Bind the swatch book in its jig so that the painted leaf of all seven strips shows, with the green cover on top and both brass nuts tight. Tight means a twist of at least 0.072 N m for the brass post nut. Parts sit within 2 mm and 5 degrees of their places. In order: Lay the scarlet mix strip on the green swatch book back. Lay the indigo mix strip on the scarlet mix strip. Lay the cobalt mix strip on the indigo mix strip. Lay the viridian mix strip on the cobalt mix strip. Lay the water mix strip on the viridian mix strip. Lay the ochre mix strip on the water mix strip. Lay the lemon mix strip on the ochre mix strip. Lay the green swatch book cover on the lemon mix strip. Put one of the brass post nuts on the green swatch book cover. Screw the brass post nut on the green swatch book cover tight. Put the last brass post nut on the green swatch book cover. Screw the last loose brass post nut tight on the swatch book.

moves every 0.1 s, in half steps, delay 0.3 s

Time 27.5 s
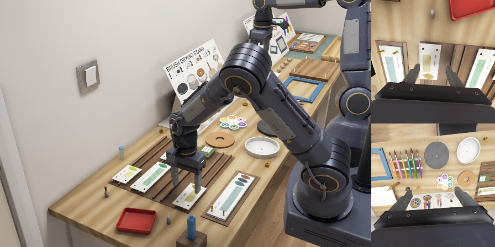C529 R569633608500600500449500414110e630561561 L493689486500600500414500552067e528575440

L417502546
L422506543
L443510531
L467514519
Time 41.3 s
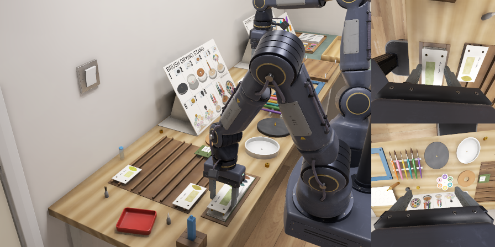C529 R569633608500600500449500414110e630561561 L522691471500600500414500551057e542567432

L501510497500500500514
L502504499500500500510
hold
hold
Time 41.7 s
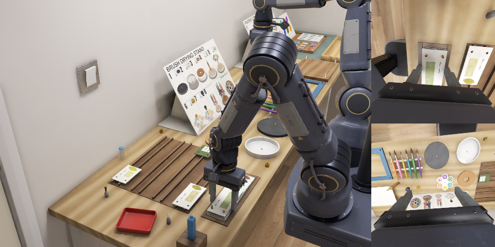C529 R569633608500600500449500414110e630561561 L522694471500600500414500551057e539568434

hold
hold
hold
hold
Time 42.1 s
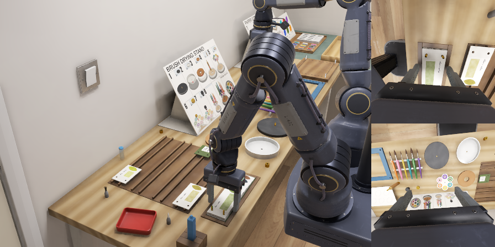C529 R569633608500600500449500414110e630561561 L522694471500600500414500551067e539568434

hold
L500496500
L500490500
L491478504
L478472509
L452476519
L428484530
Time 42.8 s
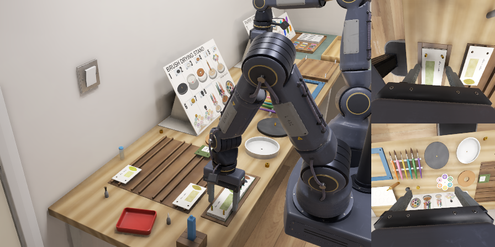C529 R569633608500600500449500414110e630561561 L522694471500600500414500551067e539568434

L416494537
L415504536
L434512528
L458516519
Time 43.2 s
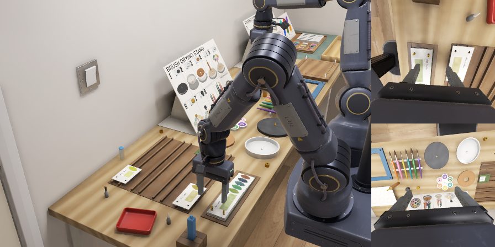C529 R569633608500600500449500414110e630561561 L512689475500600500414500551067e538569433

L480514508
L493510503
hold
hold
